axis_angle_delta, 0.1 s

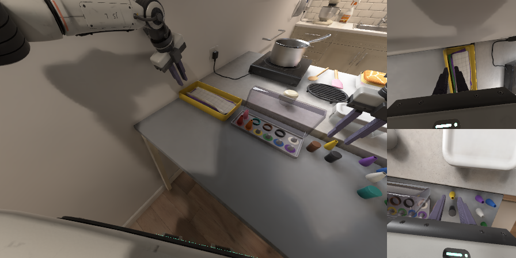R 519 -449 65, 0 0 -100, -50 -87 0, 38. L 678 159 141, 39 -19 -90, 77 -46 43, 20. Base. Head 10 48. Camera 148 14 424, 66 12 -74, 17 -98 0

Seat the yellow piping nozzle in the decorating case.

right position: 0.0 -0.1 -0.3; rotation: 0.01 -0.74 -0.68 0.1
base: 0.0 0.0 0.0
